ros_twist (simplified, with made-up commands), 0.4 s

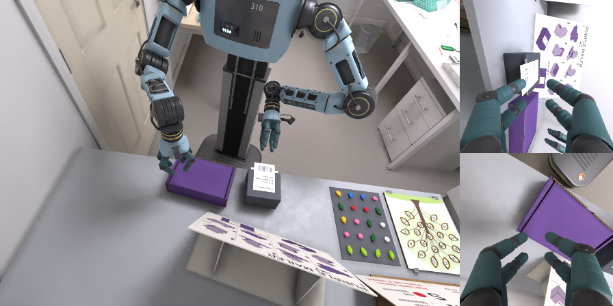R 520 -55 920, 9 8 -99, -64 77 0, 25, tips 18 -21 131, 19 21 131, -19 21 131, -19 -21 131. L 310 205 908, 91 22 -35, 34 8 94, 30, tips 19 23 131, 19 -23 131, -19 -23 131, -19 23 131. Base. Camera 880 176 1582, -58 -11 -81, -32 94 10

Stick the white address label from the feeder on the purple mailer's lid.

right_twist: {linear: {x: 0.000, y: 0.000, z: 0.000}, angular: {x: 0.00, y: 0.00, z: 0.00}}
right_gripper: {position: 0.025}
right_thumb: {thumb_x: 0.000, thumb_y: 0.000, thumb_z: 0.000}
right_index: {index_x: 0.000, index_y: 0.000, index_z: 0.000}
right_middle: {middle_x: 0.000, middle_y: 0.000, middle_z: 0.000}
right_ring: {ring_x: 0.000, ring_y: 0.000, ring_z: 0.000}
left_twist: {linear: {x: 0.055, y: 0.011, z: -0.089}, angular: {x: 0.00, y: 0.00, z: -0.01}}
left_gripper: {position: 0.021}
left_thumb: {thumb_x: 0.000, thumb_y: -0.011, thumb_z: 0.000}
left_index: {index_x: 0.000, index_y: 0.015, index_z: -0.003}
left_middle: {middle_x: 0.000, middle_y: 0.013, middle_z: -0.003}
left_ring: {ring_x: 0.000, ring_y: -0.014, ring_z: -0.002}
cmd_vel: {linear: {x: 0.000, y: 0.000}, angular: {z: 0.000}}
